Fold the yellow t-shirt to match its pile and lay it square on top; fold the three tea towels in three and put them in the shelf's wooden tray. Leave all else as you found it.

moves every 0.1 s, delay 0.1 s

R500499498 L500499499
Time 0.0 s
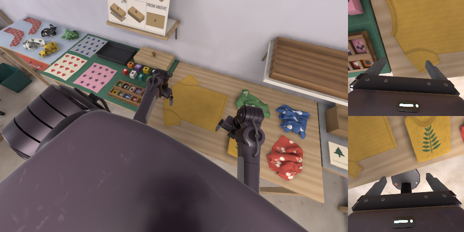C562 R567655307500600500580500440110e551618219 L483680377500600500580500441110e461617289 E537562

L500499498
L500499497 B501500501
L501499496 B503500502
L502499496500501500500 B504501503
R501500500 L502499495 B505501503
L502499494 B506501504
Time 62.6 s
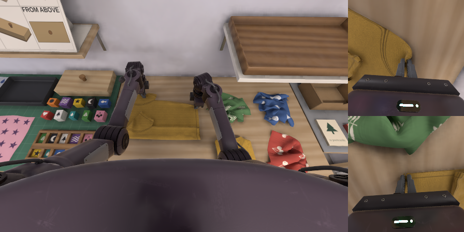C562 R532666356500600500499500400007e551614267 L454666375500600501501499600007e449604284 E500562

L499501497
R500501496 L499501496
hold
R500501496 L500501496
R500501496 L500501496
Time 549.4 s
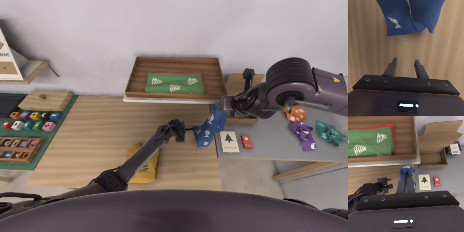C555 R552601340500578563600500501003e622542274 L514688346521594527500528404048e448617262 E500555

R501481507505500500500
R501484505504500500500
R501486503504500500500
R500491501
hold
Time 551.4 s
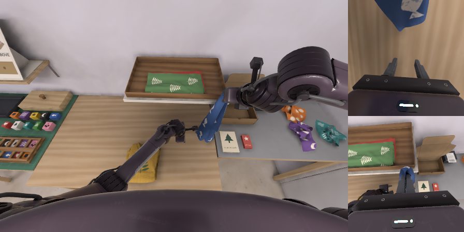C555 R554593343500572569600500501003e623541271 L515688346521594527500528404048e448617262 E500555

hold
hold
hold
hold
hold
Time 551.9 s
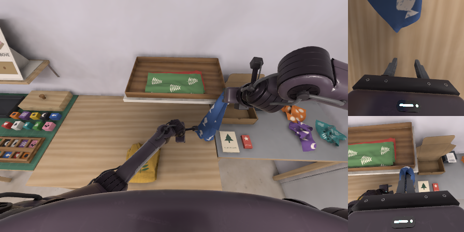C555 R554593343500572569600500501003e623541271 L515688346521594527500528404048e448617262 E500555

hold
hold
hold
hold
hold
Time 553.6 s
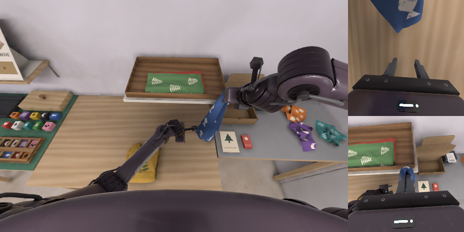C555 R554593343499572569600500501003e623541271 L515688346524593527500528404048e448617261 E500555

L505500496500503489500
L505500495500503488500
L506500495500504487500
L507500495500504486500
L507500495500504486500
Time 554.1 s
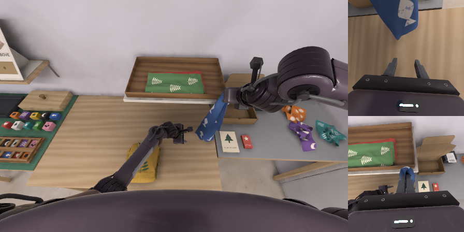C555 R554593344500572569600500501003e623541271 L519689344546585525500528404048e449618258 E500555

L506500495500504486500
L505500495500504486500
L505500495500504487500
L505499496500503489500
L504499497500503491500
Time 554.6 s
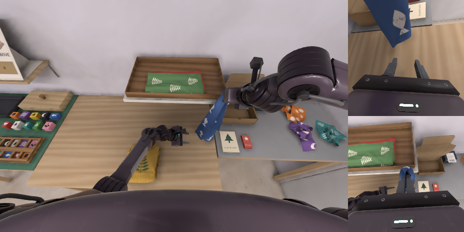C555 R554593344500572569600500501003e623541271 L522689342567571520500527404048e449618258 E500555

L503500497500503492500
L502500497500501495500
hold
L499498499
hold
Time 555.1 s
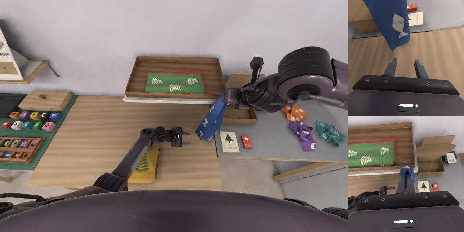C555 R554593343500572569600500501003e623541271 L524689341574564519500527404048e450617261 E500555

hold
hold
hold
L498499499
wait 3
L499498497499497498500
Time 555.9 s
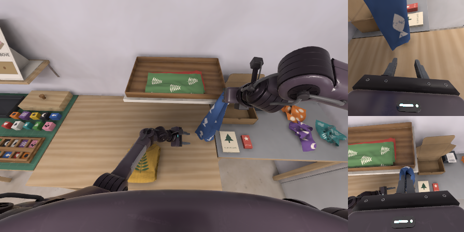C555 R554593343500572569600500501003e623541271 L524689341574564519500527404048e449617261 E500555

L500497496498493497503
L500497495497491497500e506502485
L500496495496490496504
L501496494496488495500
L502496494496487495500
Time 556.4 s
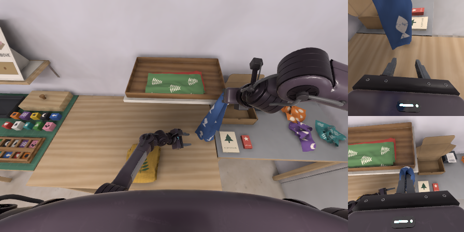C555 R554593343499572569600500501003e623541271 L524688340575561526516521404052e451619254 E500555

L503495494496486495500
L503495495495486494504
L503495494495485494500
L503494494495486495500e504500481
L502496495497491496500e493501492
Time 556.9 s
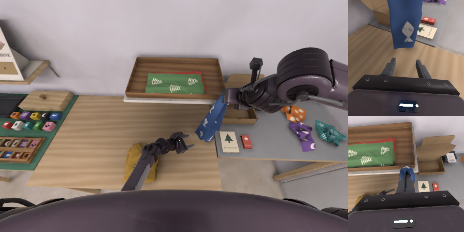C555 R554593344500572569600500501003e623541271 L526686337571557541544509411056e456620241 E500555

Le488502502
Le487502506
L501497498498495498503
L503495495496488496500
L506494492498486495500
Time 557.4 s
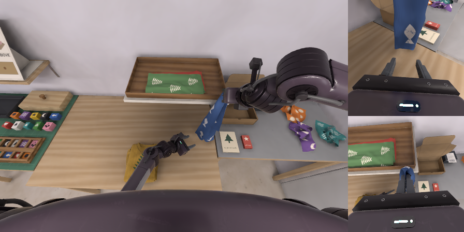C555 R554593344500572569600500501003e623541271 L527685336569555546553504416056e453621237 E500555

L506494492501486495500e509497480
L504495495501491497500e498499490
L500498499501496499500e490502502
Le486503507
L501498498501497499500
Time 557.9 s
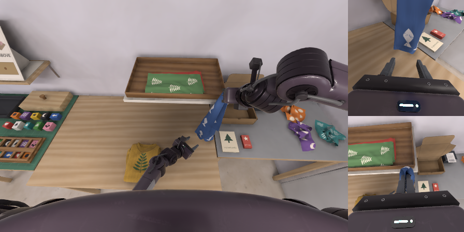C555 R554593344499572569600500501003e623541272 L529683334563551558567501426059e454620230 E500555

L506495495502492497500
L509494492504488497503e512497486
L510494492504488497500e508497490
L506495495503491498500e500500499
Le490502507
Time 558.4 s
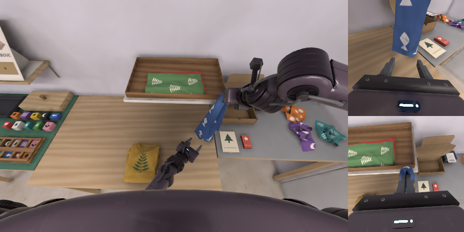C555 R554593344499572570600500501003e623541272 L533681332555546570579500438062e455620225 E500555

Le484504513
Le482504515
L500499498500499499500e487502513
L505496496502495498500e500500506
L508495494503492498500e512499498
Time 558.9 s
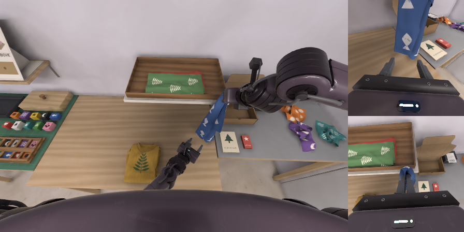C555 R554593344500572569600500501003e623541271 L534681331553544573581500441062e449621230 E500555

L508496495502492498500
L506496497502494499500
L502498498501497499500
L499499499
hold
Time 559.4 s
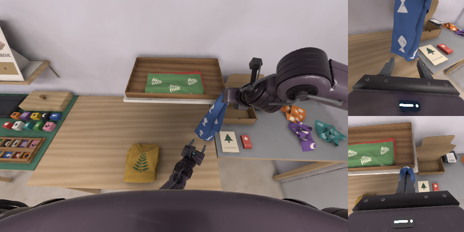C555 R554593344499572569600500501003e622541272 L537679330546540579587500450062e453620228 E500555

hold
hold
hold
hold
hold
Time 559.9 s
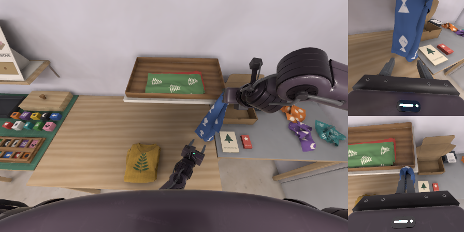C555 R554593344499572569600500501003e623541272 L537679330546540579587500450062e454620228 E500555

hold
hold
hold
hold
hold
hold
